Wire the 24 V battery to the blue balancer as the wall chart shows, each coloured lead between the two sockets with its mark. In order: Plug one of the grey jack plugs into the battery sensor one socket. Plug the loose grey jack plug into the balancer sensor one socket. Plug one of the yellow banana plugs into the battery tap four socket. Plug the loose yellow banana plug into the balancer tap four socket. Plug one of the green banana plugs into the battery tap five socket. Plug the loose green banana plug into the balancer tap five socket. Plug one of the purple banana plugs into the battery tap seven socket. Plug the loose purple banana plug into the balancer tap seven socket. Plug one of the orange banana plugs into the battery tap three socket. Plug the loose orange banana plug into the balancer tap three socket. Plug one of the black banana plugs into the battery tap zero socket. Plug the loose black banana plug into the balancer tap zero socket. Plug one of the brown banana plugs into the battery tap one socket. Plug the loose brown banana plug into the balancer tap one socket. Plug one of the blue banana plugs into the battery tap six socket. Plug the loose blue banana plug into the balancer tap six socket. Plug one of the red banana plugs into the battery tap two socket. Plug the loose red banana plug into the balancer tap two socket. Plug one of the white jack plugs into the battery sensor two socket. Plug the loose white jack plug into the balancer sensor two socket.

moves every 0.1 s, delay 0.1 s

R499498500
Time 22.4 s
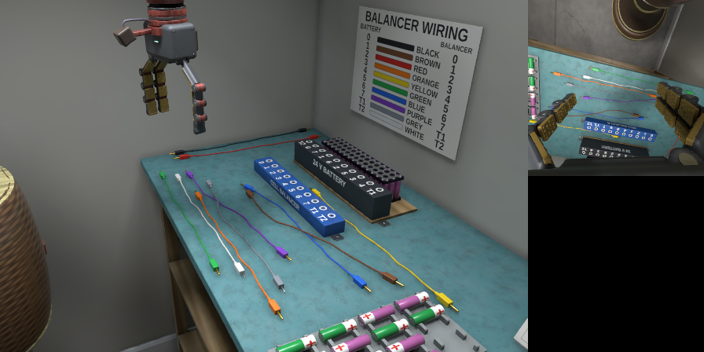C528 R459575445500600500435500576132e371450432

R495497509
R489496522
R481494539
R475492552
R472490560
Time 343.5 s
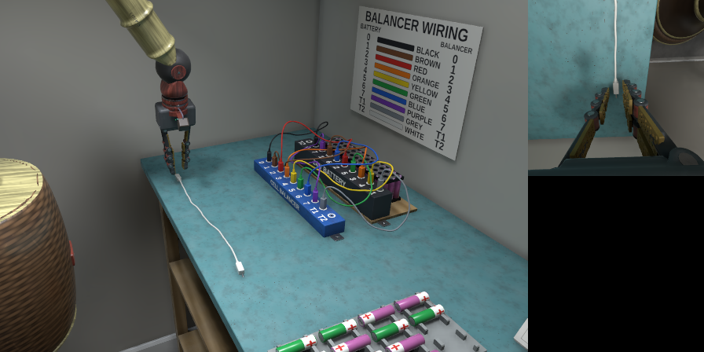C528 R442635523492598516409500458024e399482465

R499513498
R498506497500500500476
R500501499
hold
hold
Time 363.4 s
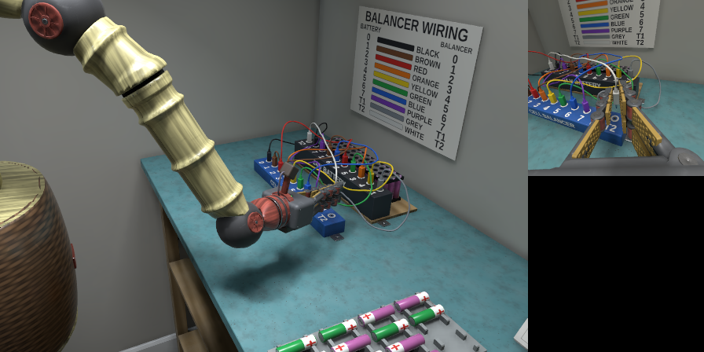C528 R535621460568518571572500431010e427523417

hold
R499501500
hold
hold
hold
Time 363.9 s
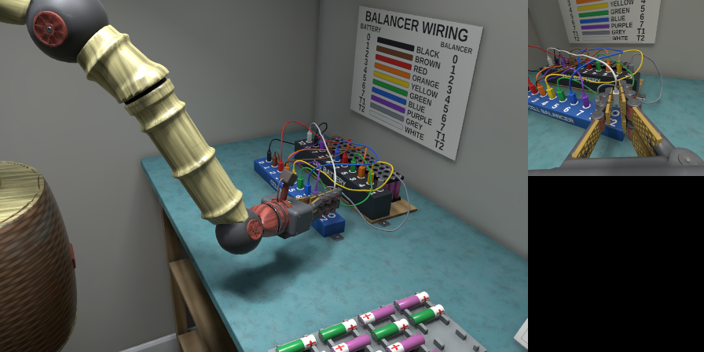C528 R535624460568518571572501431010e428525417

hold
R498498502
hold
R498498502
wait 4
R497499501499500501500
R497501502
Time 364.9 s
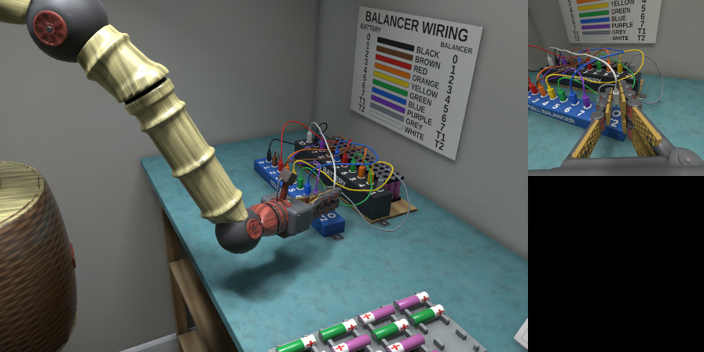C528 R535624460568518571572501431010e428525418

R497502501
R498504501
R499504500
R499504501
R499504500
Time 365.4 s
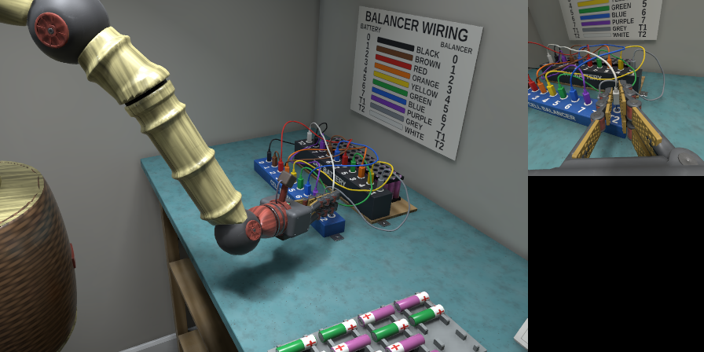C528 R534626461568519571572501431010e428526418

R498504500
R498504500
R498505501
R498506501
R498507501
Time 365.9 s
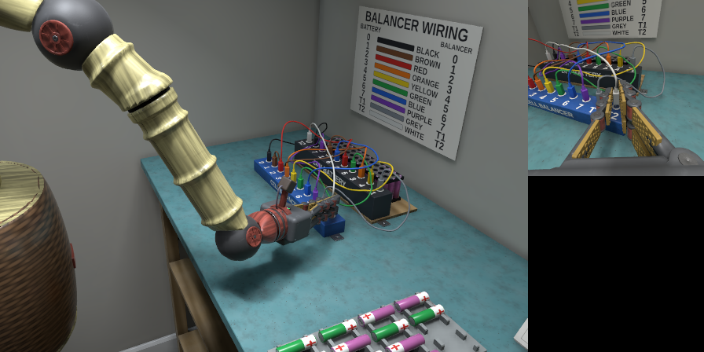C528 R534629461568519571572500431010e429528418

R497508500
R497509500
R497511500
R497513500
R500499500500500500500
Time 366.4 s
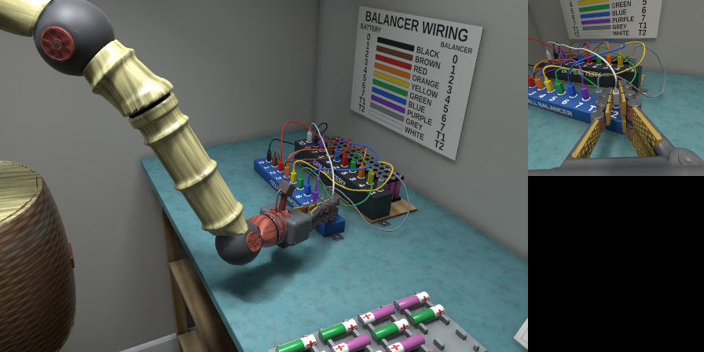C528 R534630461568517571572500431010e430531417

R499499501499500502500
hold
hold
hold
hold
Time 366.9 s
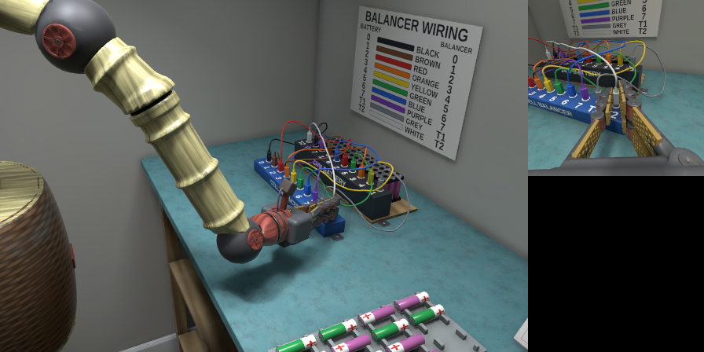C528 R535630461568518571573501431010e430530417

R497499500
R497498500499500501500
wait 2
R497498500
hold
R498499500
R498501500
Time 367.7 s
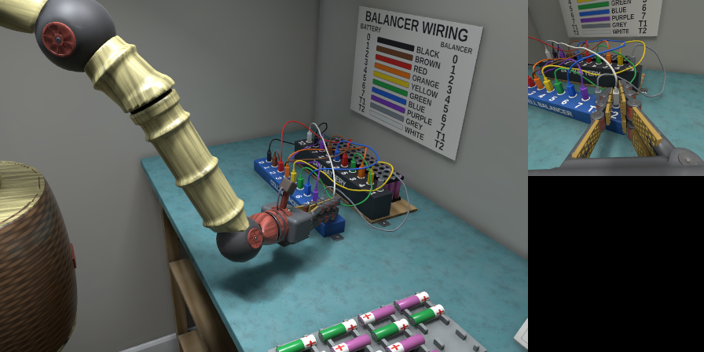C528 R535630461568519571572500431010e429529418

R498504500
R498506500
R498509499
R498511499
R498513499
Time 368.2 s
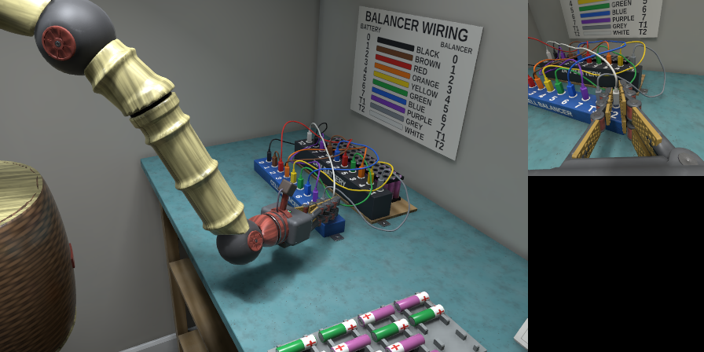C528 R535630461567518572573500431010e430530417

R497515499498501502500
R497516499
R497517499
R500498500500500500500
hold
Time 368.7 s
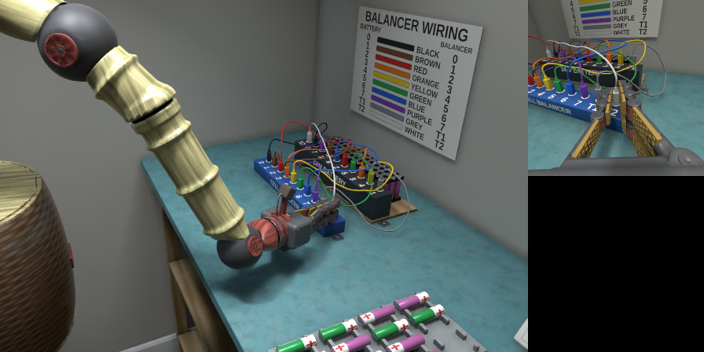C528 R535631461568516572573500432010e431533417

R500497499
hold
hold
hold
hold
R500496499
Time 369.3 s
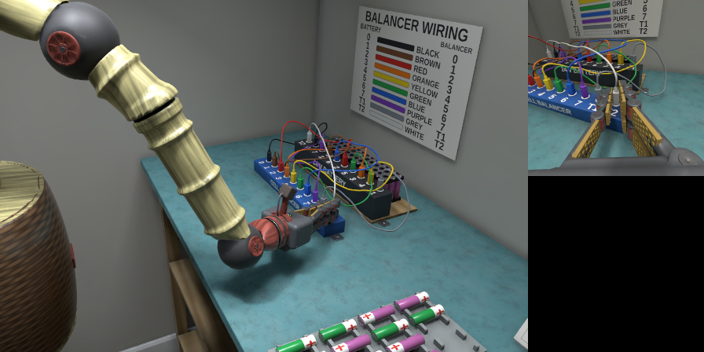C528 R535631461567516572573500432010e431532417

hold
hold
R500496499500500500510
R500496499500500500508
hold
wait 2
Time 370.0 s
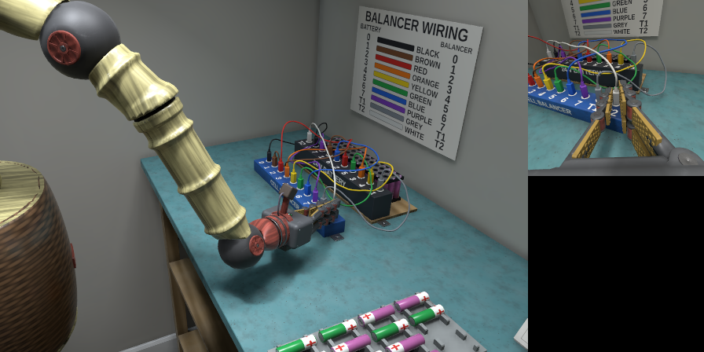C528 R535631461567517572573501432012e431531417

hold
hold
hold
R494495496499500500500
R486489488498501501500
R480476481498501501518
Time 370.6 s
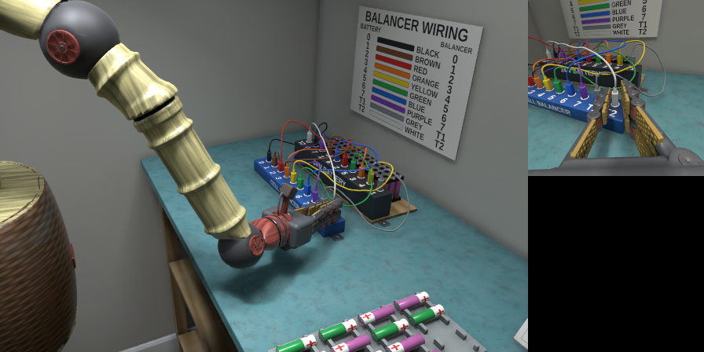C528 R535630460567517572573500432019e430531417

R478461480499501501500
R477455484497502503540
R474458492494505507540
R469464498491508509540
R466470503490510511537
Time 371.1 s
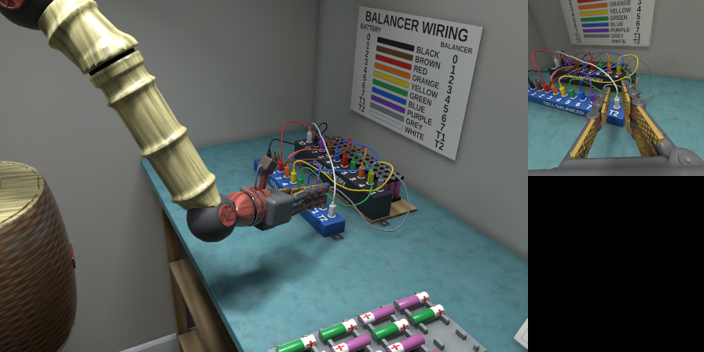C528 R524614451570524567569500428023e417510415

R464475506490510513500
R462478508489511514500
R458478510488513517500
R453477512489513518500
R454478511491511516500
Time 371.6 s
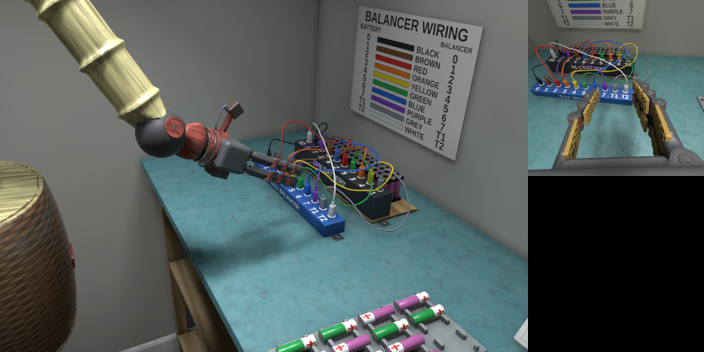C528 R505602454572552546553500415060e389484424

R459482509494508512500
R469487506497505507500
R479491503498502504500
R489495501
hold
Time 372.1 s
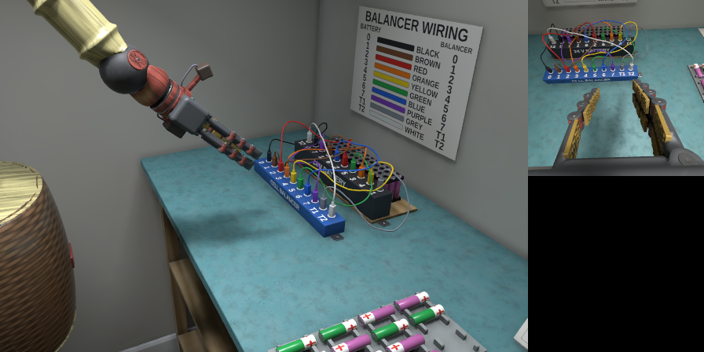C528 R487594458567568530541499409060e369471427

hold
hold
hold
hold
hold
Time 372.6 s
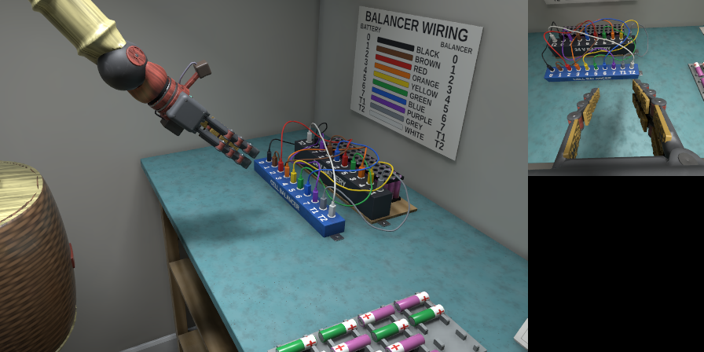C528 R486594458566569530542499409060e369470427

hold
hold
hold
hold
hold
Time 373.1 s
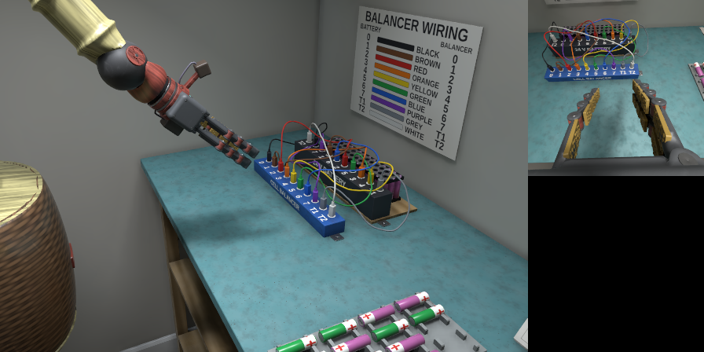C528 R486594458566569530542499409060e369470427

hold
hold
hold
hold
hold
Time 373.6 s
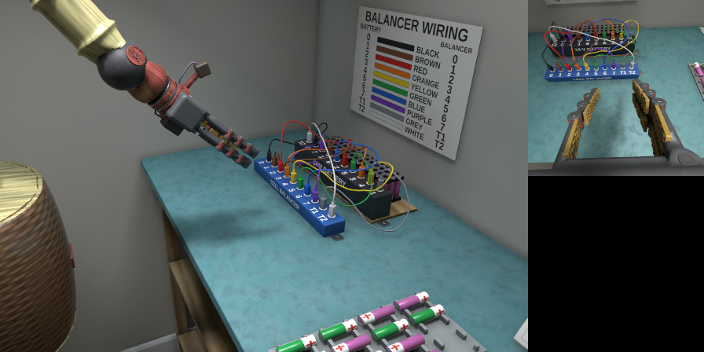C528 R486594458566569530542499409060e369470427

done
